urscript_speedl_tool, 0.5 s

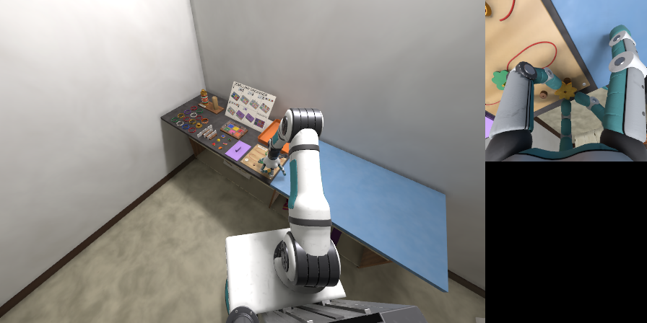R 180 885 625, 0 100 0, -55 0 -83, 31, tips 0 -25 132, 96 -31 142, 13 18 133, -13 19 132, -96 -31 142. Camera 916, 0 78 62, 100 0 0

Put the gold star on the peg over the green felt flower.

speedl(in_tool([-0.129, -0.093, -0.043, 0.00, 0.00, 0.77]), a=5)
rq_move(229)
set_thumb([0.000, 0.000, 0.000])
set_index([-0.002, 0.001, 0.000])
set_middle([0.000, 0.000, 0.000])
set_ring([0.000, 0.000, 0.000])
set_little([0.003, 0.000, 0.001])
